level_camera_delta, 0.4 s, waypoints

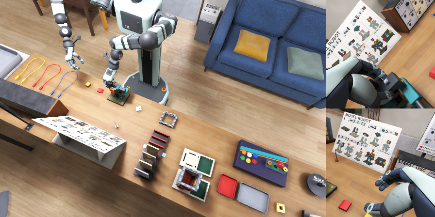R -471 951 768, 53 82 -22, -40 1 -92, 36, tips 13 15 105, 19 64 105, 5 63 106, -8 34 55. L -284 990 671, -7 100 2, 45 2 89, 18, tips 12 -22 104, 21 -53 106, 6 -53 105, -8 -36 47. Base. Camera 1154, 5 89 45, 100 -6 0

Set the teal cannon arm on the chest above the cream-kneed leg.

R500500500500500500501t500500500i500501500m500500500r500500500 L500507500500500500485t504475491i497515495m498511495r500500500 B500500500
